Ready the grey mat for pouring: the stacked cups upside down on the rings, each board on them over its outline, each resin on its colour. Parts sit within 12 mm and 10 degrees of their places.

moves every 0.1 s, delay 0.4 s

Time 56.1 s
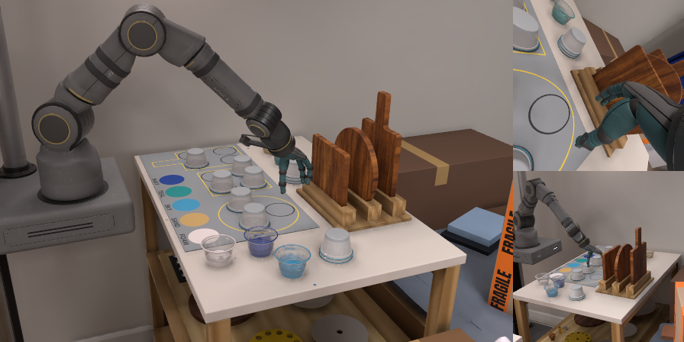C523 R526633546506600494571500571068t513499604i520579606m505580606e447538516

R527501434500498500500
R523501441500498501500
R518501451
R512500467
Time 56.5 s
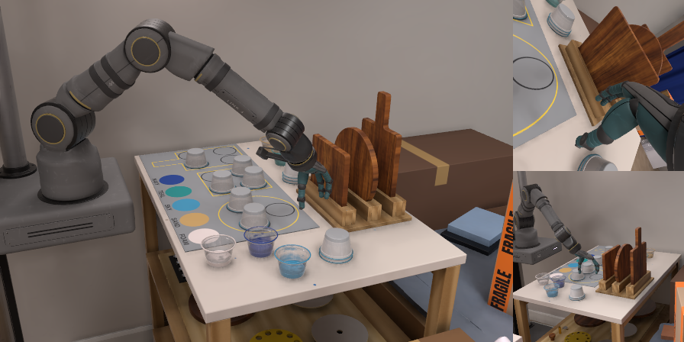C523 R535634525505600496569500572068t513499604i520579606m505580606e452544508

R506500482500499500500
hold
hold
hold
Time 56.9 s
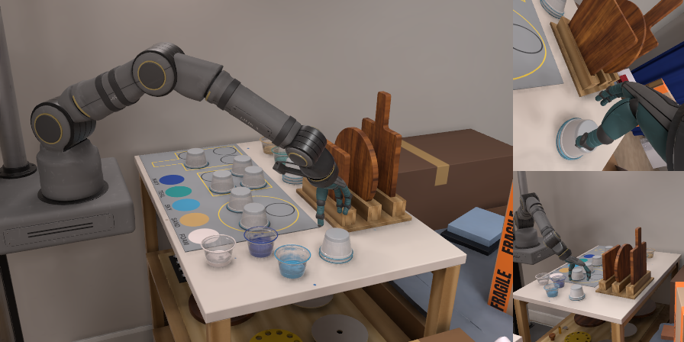C523 R543634506504600496567500574068t513499604i520579606m505580606e456554501

hold
hold
hold
R500500501
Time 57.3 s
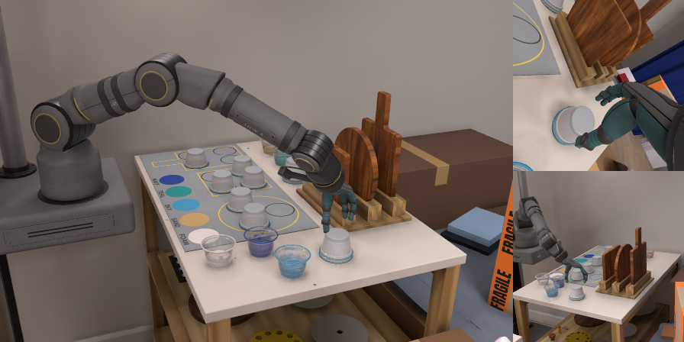C523 R545634502504600496567500574068t513499604i520579606m505580606e457558499

hold
hold
R501509501
R502519501
R502528501
R501530500
R501523500
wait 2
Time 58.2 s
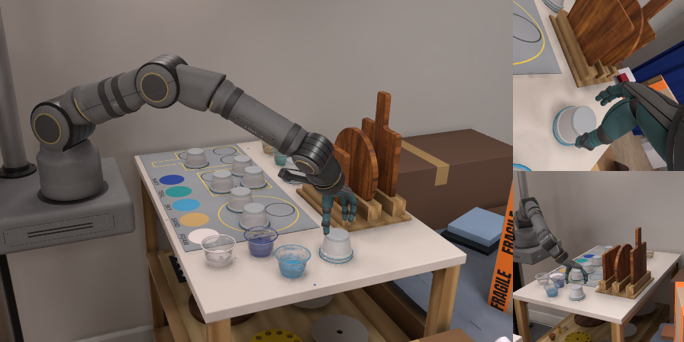C523 R545635502504600496567500574068t513499604i520579606m505580606e458559499

hold
hold
hold
Rt500507501i500496500m500495500
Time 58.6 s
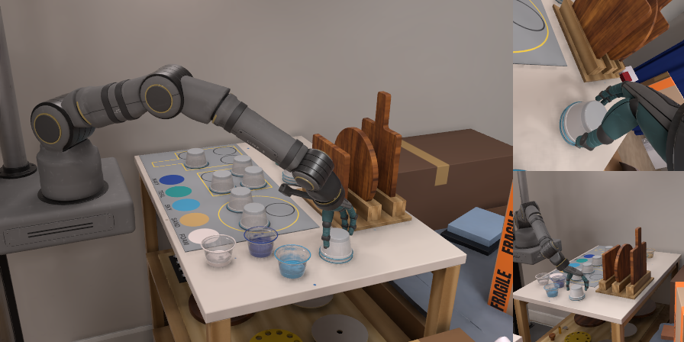C523 R545643502504600496567500575068t513499604i520579606m505580606e460563499

Rt500512501i500491500m500489500
Rt500511500i500490500m500488500
Rt500503500i500492500m500495500
Rt500498500i500502500m500500499
Rt500504500i500502500m500499499
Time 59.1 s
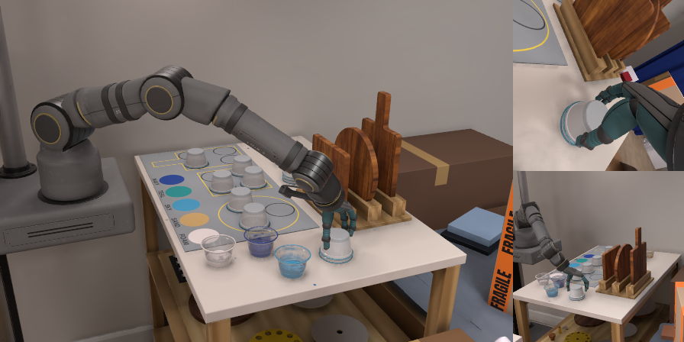C523 R545644502504600496567500574066t513500604i520579606m505579606e460564499

Rt500509500i500501500m500497499
Rt500508500i500498500
R500493500t500507500i500497500m500496500
R500479500i500496500m500495500
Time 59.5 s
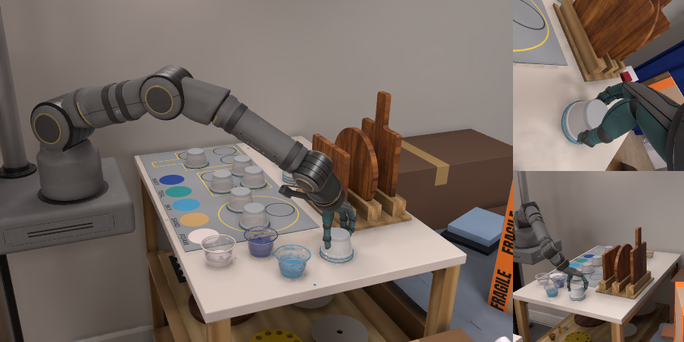C523 R545644502504600496567500574056t513504605i520572606m505572605e460564499

R498463503
R494449507t500507500e488466511
R486449519500499500500
R475460534500498500500
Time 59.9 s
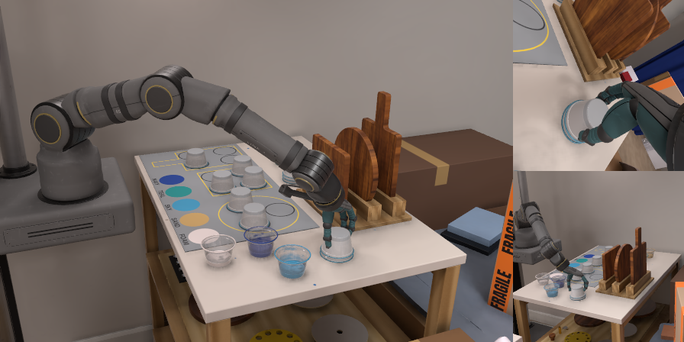C523 R546643502504600496567500574053t513507605i520573606m505572605e460564499

R465473548500497500500
R459484557500496500500
R456489561500496500500
R455493562500495501500
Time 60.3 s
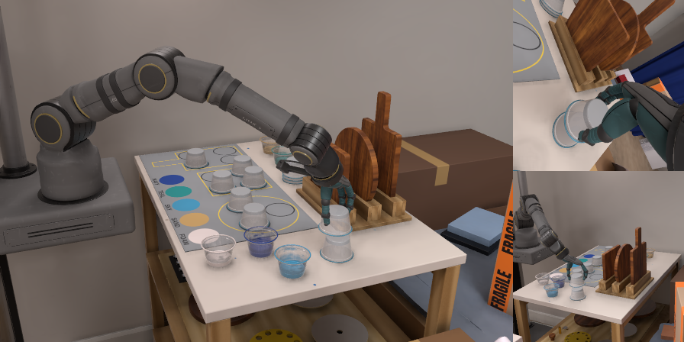C523 R543630505504600496566500575053t513507605i520572606m505572605e457555501

R455494563500495501500
R455496563500495501500
R455497563500496501500
R454498563500495501500
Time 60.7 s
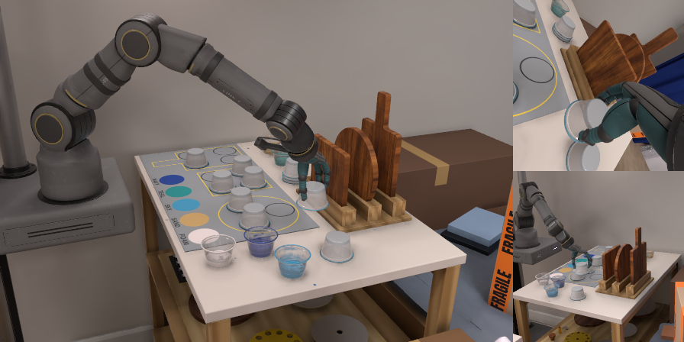C523 R531624522505600496564500577053t513507605i520572606m505572605e448540507

R455498563501495500500
R455499562500495500500
R455500562500496500500
R455501563500496501500
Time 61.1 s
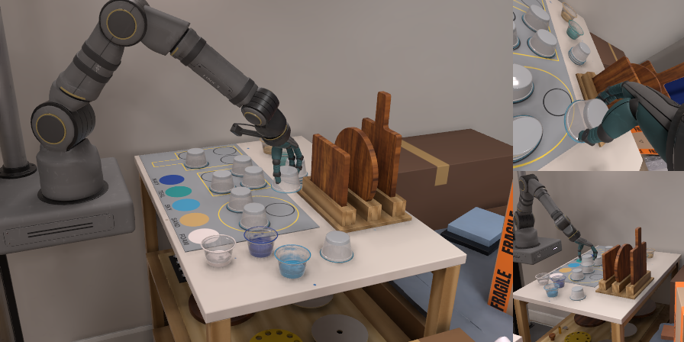C523 R517623541505600496560500580053t513507605i520572606m505572605e439532513

R456502563500495501500
R456503563501495501500
R456504563501495500500
R456505563501495500500
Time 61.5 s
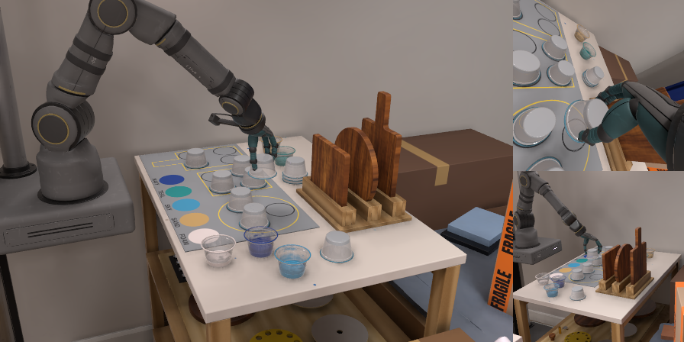C523 R503623561505600497556500583053t513507605i520572606m505572605e432527518

R457506563500495500500
R457507563500495500500
R459512561500496500500
R462521555501496500500
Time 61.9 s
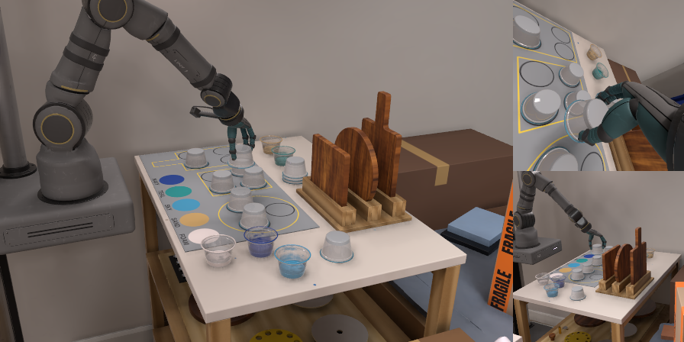C523 R489624580505600497552500586053t513507605i520572606m505572605e428525523

R470534543500497500500
R481547527
R491549514
R497542505
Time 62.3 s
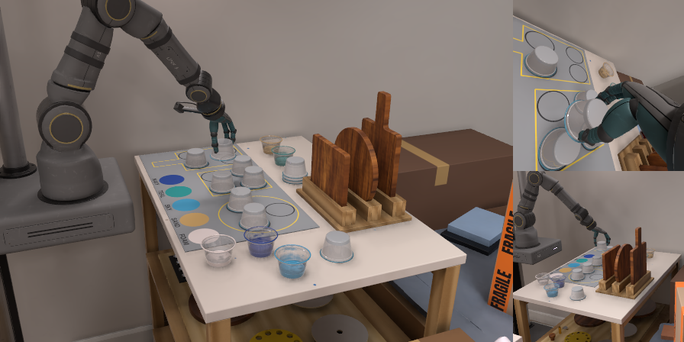C523 R476627599505600497548500588053t513507605i520572606m505572605e426526532

R499528502
hold
R500506500501500500500
hold
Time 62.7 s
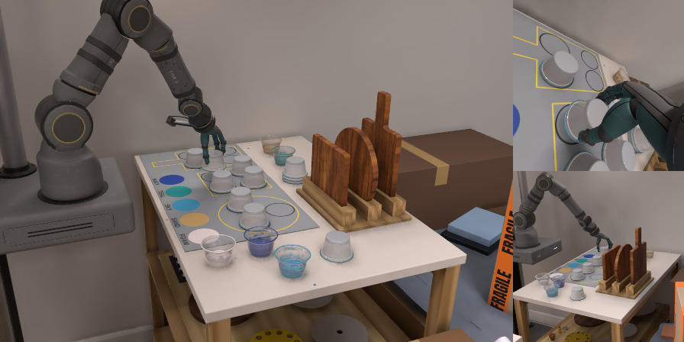C523 R470640608505600497546501589053t513507605i520572606m505572605e433532540

hold
R500500499
hold
Rt500504500i500499500m500498500
